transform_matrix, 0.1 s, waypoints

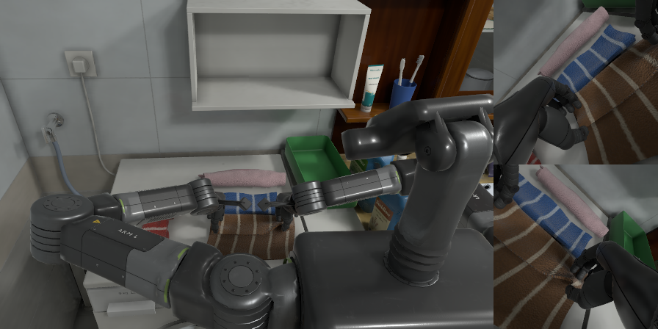R 453 78 44, 5 1 -100, 99 12 5, 20, tips 15 33 124, 21 70 125, 4 65 125, -13 63 121, -28 65 109. L 461 265 43, 5 -1 -100, -98 17 -5, 32, tips 15 -23 124, 21 -70 125, 4 -70 125, -13 -70 122, -28 -72 109. Base. Camera -301 249 786, 81 -7 -58, -6 -100 3
right matrix: -0.116 0.992 0.050 0.453 0.993 0.116 0.008 0.078 0.002 0.051 -0.999 0.044; gripper: 0.020; thumb: 0.015 0.033 0.124; index: 0.021 0.070 0.125; middle: 0.004 0.065 0.125; ring: -0.013 0.063 0.121; little: -0.028 0.065 0.109
left matrix: -0.172 -0.984 0.048 0.461 -0.985 0.172 -0.010 0.265 0.002 -0.049 -0.999 0.043; gripper: 0.032; thumb: 0.015 -0.023 0.124; index: 0.021 -0.070 0.125; middle: 0.004 -0.070 0.125; ring: -0.013 -0.070 0.122; little: -0.028 -0.072 0.109
base: 0.000 0.000 0.000

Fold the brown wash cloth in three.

right matrix: -0.125 0.990 0.061 0.438 0.992 0.125 0.003 0.079 -0.004 0.061 -0.998 0.051; thumb: 0.015 0.030 0.124; ring: -0.013 0.064 0.121
left matrix: -0.155 -0.986 0.054 0.447 -0.988 0.155 -0.003 0.265 -0.006 -0.054 -0.999 0.050; middle: 0.004 -0.071 0.125; ring: -0.013 -0.070 0.121
